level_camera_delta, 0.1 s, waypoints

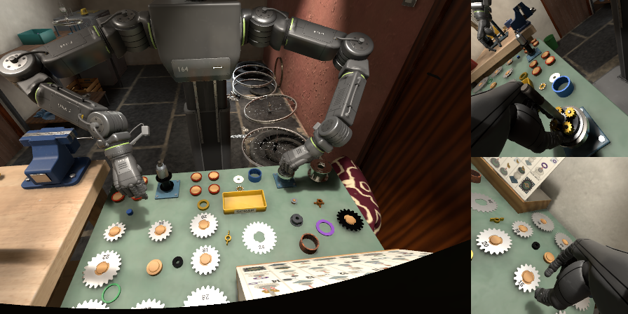R -256 472 387, 12 99 4, 37 -1 -93, 10, tips 13 23 105, 13 55 105, 5 37 62, -9 34 55, -18 33 50. L 182 530 532, -1 99 12, 99 0 12, 12, tips 12 -23 105, 12 -58 105, 5 -36 59, -8 -33 51, -18 -34 47. Base. Camera 1404, 0 66 75, 100 0 0

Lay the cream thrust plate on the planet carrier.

R499500500499500501499t499501500i500500500m500500499r500500499l501500498 L495490495500500500500t500500500i500502500m500500503r500500502l501500502 B500501500
